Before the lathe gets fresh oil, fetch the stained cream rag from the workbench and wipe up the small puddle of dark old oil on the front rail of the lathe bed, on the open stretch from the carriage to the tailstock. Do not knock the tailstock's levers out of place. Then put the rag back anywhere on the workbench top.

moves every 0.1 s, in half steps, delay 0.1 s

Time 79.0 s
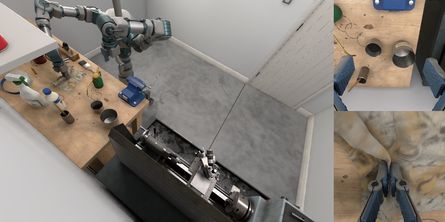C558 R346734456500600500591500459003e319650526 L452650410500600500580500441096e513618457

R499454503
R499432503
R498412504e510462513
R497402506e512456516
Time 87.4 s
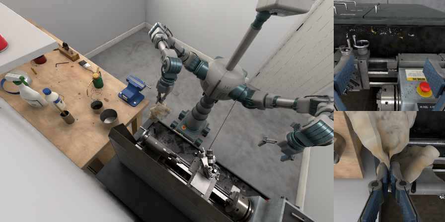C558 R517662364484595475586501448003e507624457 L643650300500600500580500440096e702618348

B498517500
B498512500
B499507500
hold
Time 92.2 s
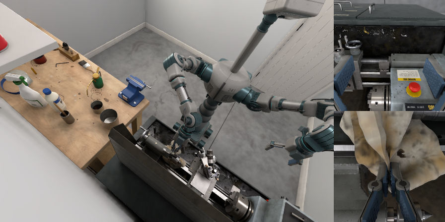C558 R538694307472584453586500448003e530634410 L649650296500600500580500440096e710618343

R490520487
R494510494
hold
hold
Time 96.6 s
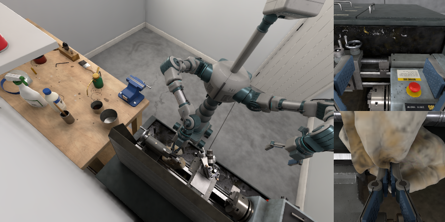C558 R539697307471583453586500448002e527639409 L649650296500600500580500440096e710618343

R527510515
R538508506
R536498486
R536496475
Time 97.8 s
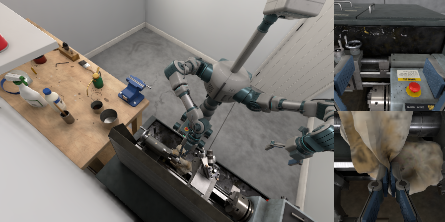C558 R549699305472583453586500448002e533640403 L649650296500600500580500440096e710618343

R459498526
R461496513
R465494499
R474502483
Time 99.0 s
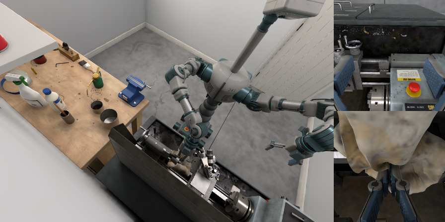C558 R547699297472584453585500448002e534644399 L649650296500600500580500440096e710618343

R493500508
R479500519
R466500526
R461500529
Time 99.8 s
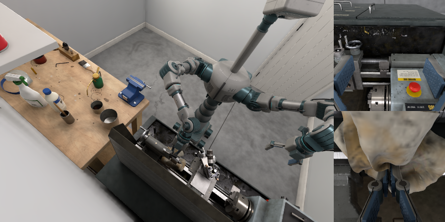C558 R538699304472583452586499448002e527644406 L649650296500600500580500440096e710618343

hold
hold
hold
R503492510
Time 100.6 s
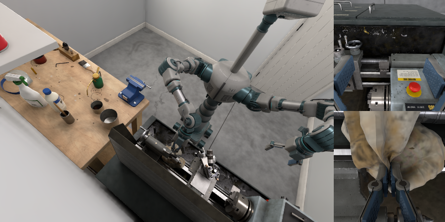C558 R539694309472583453586500448002e525641409 L649650296500600500580500440096e710618343

R507446561502500499500e491464540
R496448569509500495500
R486450580514500492500
R476452587516500491500
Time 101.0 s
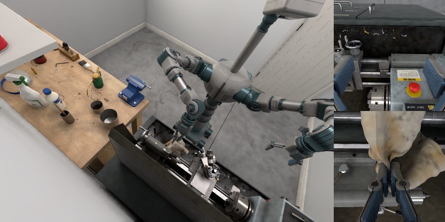C558 R540683322473585455586500449002e522634419 L649650296500600500580500440096e710618343

R472454592514500492500
R470456593514500492500e475488565
R470454593514500492500e479488565
R470454593514500492500e480492562
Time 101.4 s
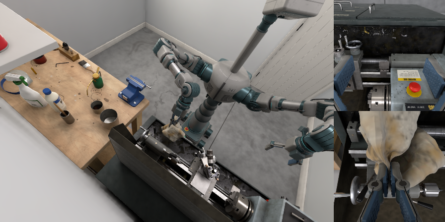C558 R534673341478590463586500449002e515631434 L649650296500600500580500440096e710618343

R471454590514500492500e483496558
R472458585514502492500e486500552
R475462577512502493500e489502545
R481472555509500495500e495500531
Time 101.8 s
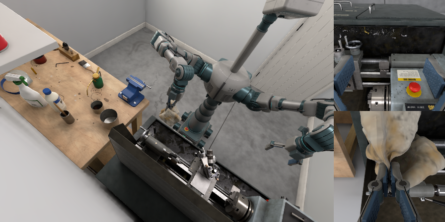C558 R528665360483594472586500448002e511630448 L649650296500600500580500440096e710618343

R489482534505500497500
R496490516
hold
R499498503
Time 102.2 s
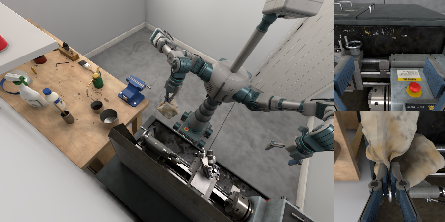C558 R526662366485596475586500448002e511630454 L649650296500600500580500440096e710618343

hold
hold
hold
hold
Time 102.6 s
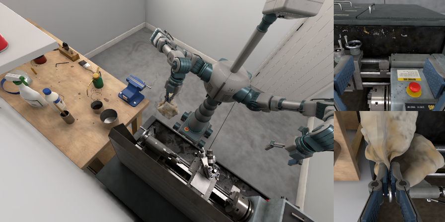C558 R526662366485596475586500448002e511630454 L649650296500600500580500440096e710618343

hold
hold
hold
hold
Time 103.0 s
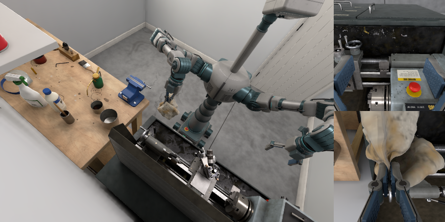C558 R526662366485596475586500448002e511630454 L649650296500600500580500440096e710618343

hold
hold
hold
hold
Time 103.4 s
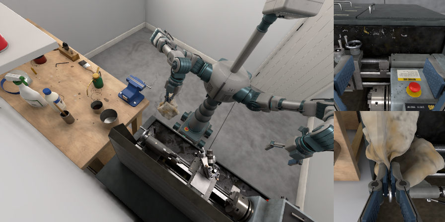C558 R526662366485596475586500448002e511630454 L649650296500600500580500440096e710618343

R505500493
R512506477497498502500
R524514454493496504500
R534520435490494506500
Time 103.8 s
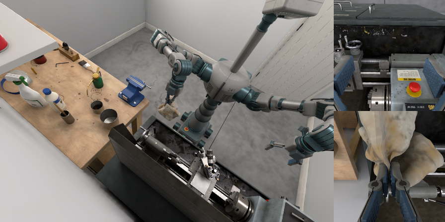C558 R528663362484595473586500449002e511629451 L649650296500600500580500440096e710618343

R539524423488494507500
R540526417487494505500e522498434
R542526416485492506500e526500432
R542524416485492506500e527504434
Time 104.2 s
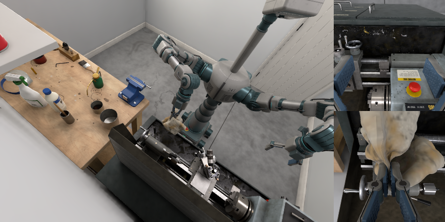C558 R536669344481592466588500453002e515629439 L649650296500600500580500440096e710618343

R542526416485492506500
R540526417485494506500
R534528423485492506500
R528528431485492506500
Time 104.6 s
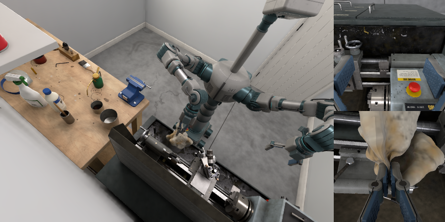C558 R545675326479587456591501458002e521630424 L649650296500600500580500440096e710618343

R516526447489494504500e520516459
R508524461
R500522468496500500500
R497526470
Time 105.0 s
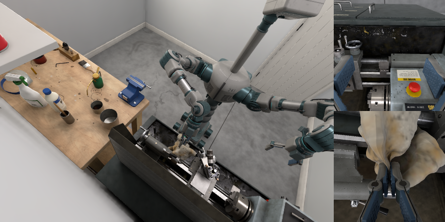C558 R549682314479584451592500461002e525634415 L649650296500600500580500440096e710618343

R491528473
R488530475
R487530477
R486532480
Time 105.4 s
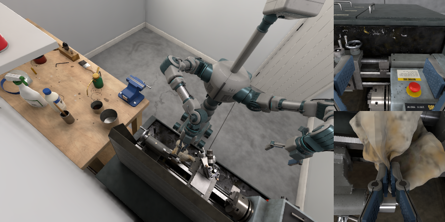C558 R547689307479584450592500461002e527638409 L649650296500600500580500440096e710618343

R484530479
R484530479
R487526482e510518481
R490520487
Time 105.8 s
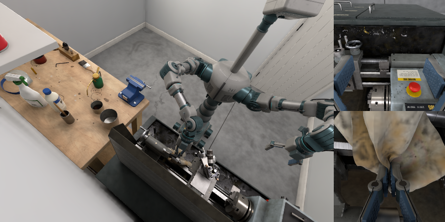C558 R543696302479584450592500461002e527644405 L649650296500600500580500440096e710618343

R495508496
hold
hold
R499498503
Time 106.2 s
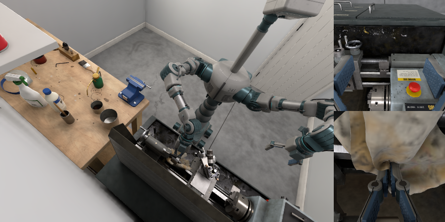C558 R543698300479584450592500461002e528645404 L649650296500600500580500440096e710618343

R508498498
R517500490
R530500483
R536498477
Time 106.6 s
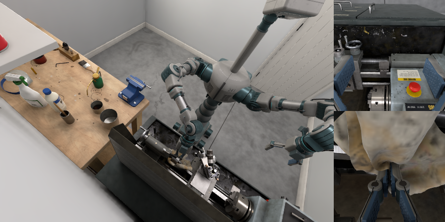C558 R545698298479584450592500461002e529646402 L649650296500600500580500440096e710618343

R532498479
R523500487
R504500500
R486500512
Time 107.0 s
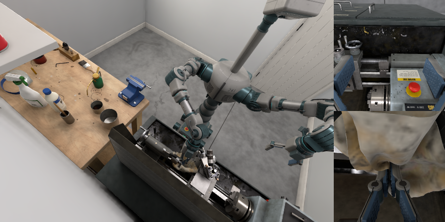C558 R551698294478584450592500461002e535647397 L649650296500600500580500440096e710618343

R470500524
R462500531
R464500530
R473500522
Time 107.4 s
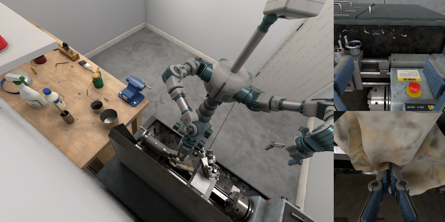C558 R545698298479584449592500461002e530647401 L649650296500600500580500440096e710618343

R493500508
R511500496
R528500484501500502500
R537500476
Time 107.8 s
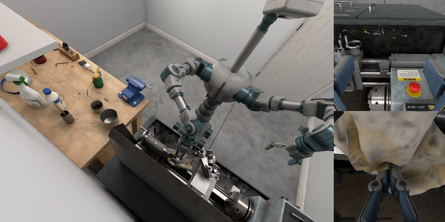C558 R545698299479584450592500461002e529647402 L649650296500600500580500440096e710618343

R534500478
R524500486
R504500500
R486500512
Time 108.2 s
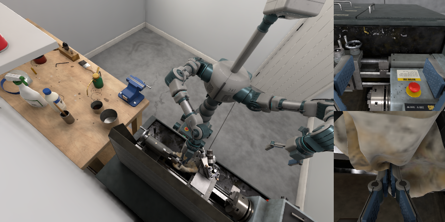C558 R551698294478584450592501461002e535648397 L649650296500600500580500440096e710618343

R470500524
R461500532
R463500528
R473500522
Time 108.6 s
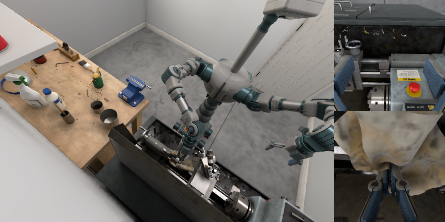C558 R547698298478583449592500461002e530648401 L649650296500600500580500440096e710618343

R485500513
hold
hold
hold
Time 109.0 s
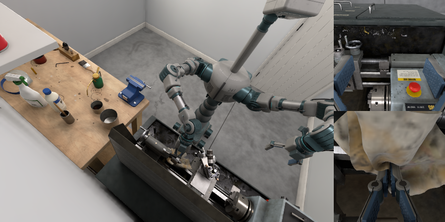C558 R543698300478584450592500461002e527648403 L649650296500600500580500440096e710618343

R503492510
R508480518
R513464532
R519450545
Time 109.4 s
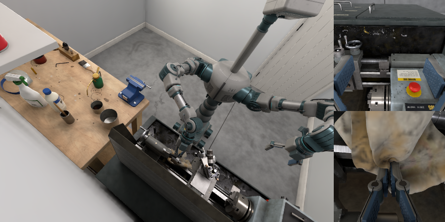C558 R544696302478584450592501461002e527646404 L649650296500600500580500440096e710618343

R515444554e489464534
R502446561502500499500e485466538
R487452570507502496500e477474545
R474456579512506493500e473480550
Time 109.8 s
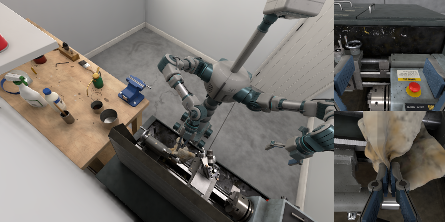C558 R546685314478584450592501461002e523639413 L649650296500600500580500440096e710618343

R464458587514508492500e470484556
R459460590512506493500e468488562
R457462591512506493500e470490565
R456462592512506493500e474492563
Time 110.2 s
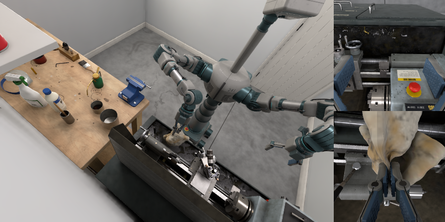C558 R539677332480589458590499457002e517635426 L649650296500600500580500440096e710618343

R457462591513506495500e476494562
R457462591513506495500e478496563
R457460591511506496500e482498561
R458462588510506494500e484502560
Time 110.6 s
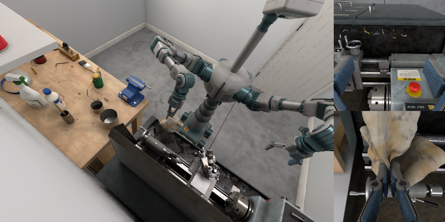C558 R530669351482592466588499453002e511633442 L649650296500600500580500440096e710618343

R460466583510506494500e487504554
R465470573510506494500e492502546
R476476555509504495500
R485484534
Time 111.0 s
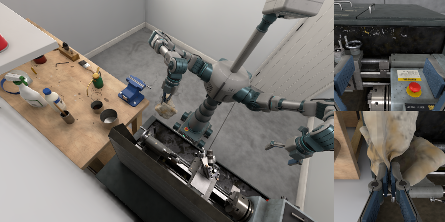C558 R522663367485595473586499449002e508633455 L649650296500600500580500440096e710618343

R491490517
hold
hold
hold
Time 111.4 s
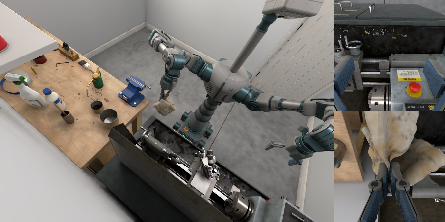C558 R521662370486596475586499449002e507634458 L649650296500600500580500440096e710618343

hold
hold
hold
hold
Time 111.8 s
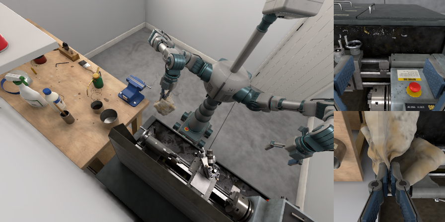C558 R521662370485596475586499449002e508634458 L649650296500600500580500440096e710618343

hold
hold
hold
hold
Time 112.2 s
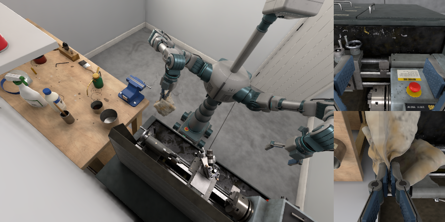C558 R521662370485596475586499449002e507634458 L649650296500600500580500440096e710618343

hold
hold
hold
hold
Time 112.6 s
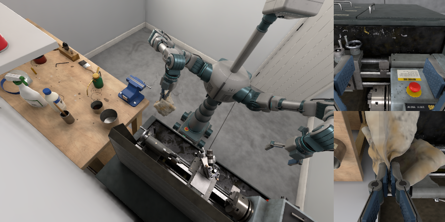C558 R521662370486596475586499449002e507634458 L649650296500600500580500440096e710618343

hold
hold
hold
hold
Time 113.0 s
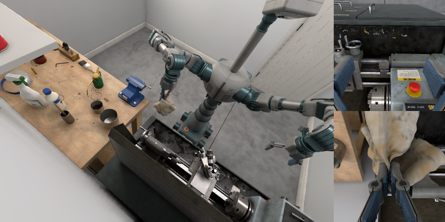C558 R521662370486596475586499449002e507634458 L649650296500600500580500440096e710618343

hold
B500498500
B500492500
B501484500
